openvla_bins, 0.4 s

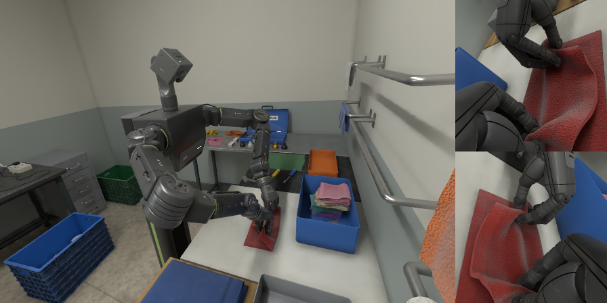R 137 304 835, 7 92 39, 79 -29 54, 3, tips 14 28 106, 21 41 105, 4 45 106, -11 39 103, -23 40 92. L 177 261 931, 7 92 38, -34 -34 88, 0, tips 12 -33 104, 18 -46 105, 3 -46 106, -11 -39 103, -23 -42 92. Base. Camera 1447, -9 -92 -38

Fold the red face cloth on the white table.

128 136 131 127 129 125 0 128 128 128 128 128 128 128 128 128 128 128 128 128 128 128 128 135 131 127 129 125 0 128 128 128 128 128 128 128 128 128 128 128 128 128 128 128 128 128 128
